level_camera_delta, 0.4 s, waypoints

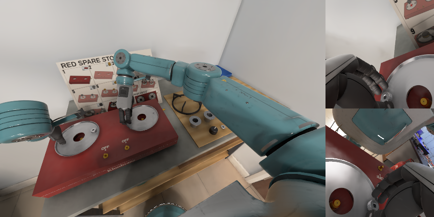R -143 357 293, -9 99 -7, -3 -7 -100, 24, tips 15 27 125, 23 66 126, 6 66 126. L -373 356 194, -11 99 -2, 85 9 -51, 22, tips 16 -28 124, 24 -65 126, 7 -66 125. Base. Head -23 46. Camera 1276, 0 72 70, 100 0 0

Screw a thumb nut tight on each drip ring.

R500502500500500500476t500505500i500491500m500490500 L500502499500501500487t499493500i500508499m500507500 B500500500 E501500
